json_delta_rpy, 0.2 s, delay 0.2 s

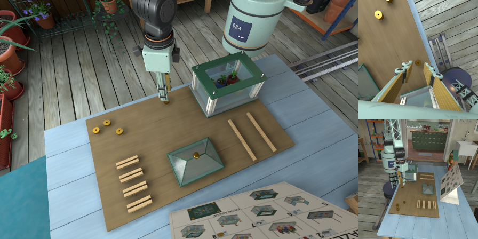R 779 30 90, -1 1 -100, -82 -57 0, 42. Base. Camera 1099 393 680, -37 -34 -86, -66 75 -1

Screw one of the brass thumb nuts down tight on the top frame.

{"arm": {"position": {"x": -0.1, "y": 0.3, "z": 0.0}}}
